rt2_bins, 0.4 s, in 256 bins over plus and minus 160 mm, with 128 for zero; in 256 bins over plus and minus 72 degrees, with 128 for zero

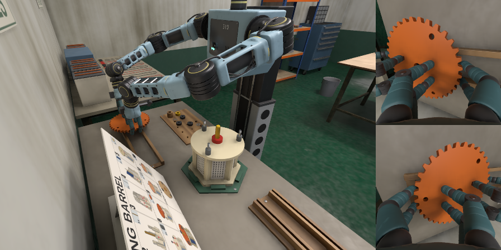R 534 -187 68, -3 36 -93, -10 93 36, 45, tips 19 -48 131, 19 13 130, -19 13 131, -19 -49 130. L 523 -80 68, 4 -36 -93, -9 93 -36, 46, tips 19 47 130, 19 -15 131, -19 -15 131, -19 48 130. Base. Camera 594 710 538, -34 -77 -54, -91 41 -1

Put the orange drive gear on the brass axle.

0 107 164 157 128 128 128 176 128 128 129 128 132 129 128 131 129 128 128 130 107 164 157 128 128 128 188 128 124 128 128 128 128 128 128 128 128 124 127 128 128 128
